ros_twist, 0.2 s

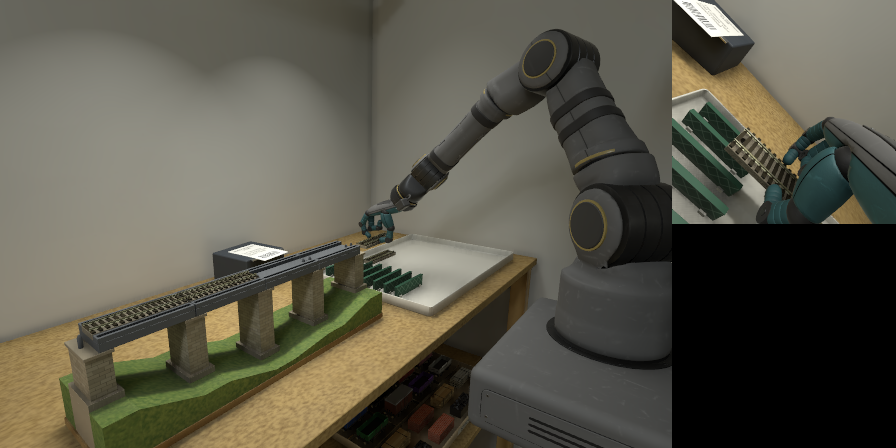R 558 -156 920, 14 1 -99, 99 0 14, 16, tips 14 19 91, 14 57 92, 5 37 53. Base. Camera 6 622 1181, 64 -74 -23, -76 -65 -1

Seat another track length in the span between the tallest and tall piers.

twist: {linear: {x: 0.017, y: 0.206, z: 0.093}, angular: {x: 0.05, y: -0.06, z: 0.04}}
gripper: {position: 0.000}
thumb: {thumb_x: 0.000, thumb_y: 0.000, thumb_z: 0.000}
index: {index_x: 0.000, index_y: 0.000, index_z: 0.000}
middle: {middle_x: 0.000, middle_y: 0.000, middle_z: 0.000}
cmd_vel: {linear: {x: 0.000, y: 0.000}, angular: {z: 0.00}}
